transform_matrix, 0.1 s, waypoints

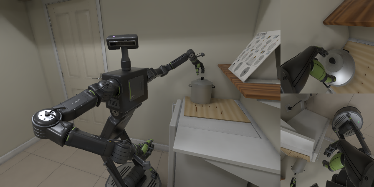R 330 -207 975, 4 100 6, -12 6 -99, 17, tips 15 31 124, 23 63 125, 6 63 125, -10 40 66, -21 39 60. L 327 724 1157, 19 -2 -98, -26 -97 -3, 80, tips 15 1 124, 23 -94 125, 6 -94 125, -10 -40 65, -22 -40 58. Base. Camera 636 -701 1450, -55 76 -34, 82 57 -4
right matrix: 0.992 -0.118 0.035 0.330 -0.028 0.061 0.998 -0.207 -0.119 -0.991 0.057 0.975; gripper: 0.017; thumb: 0.015 0.031 0.124; index: 0.023 0.063 0.125; middle: 0.006 0.063 0.125; ring: -0.010 0.040 0.066; little: -0.021 0.039 0.060
left matrix: 0.948 -0.258 0.188 0.327 -0.259 -0.966 -0.023 0.724 0.188 -0.027 -0.982 1.157; gripper: 0.080; thumb: 0.015 0.001 0.124; index: 0.023 -0.094 0.125; middle: 0.006 -0.094 0.125; ring: -0.010 -0.040 0.065; little: -0.022 -0.040 0.058
base: 0.000 0.000 0.000

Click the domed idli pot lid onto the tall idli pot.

right matrix: 0.992 -0.117 0.041 0.330 -0.034 0.061 0.998 -0.207 -0.119 -0.991 0.056 0.975
left matrix: 0.948 -0.259 0.186 0.310 -0.258 -0.966 -0.026 0.690 0.186 -0.023 -0.982 1.163; index: 0.023 -0.095 0.125; ring: -0.010 -0.040 0.066; little: -0.021 -0.040 0.059
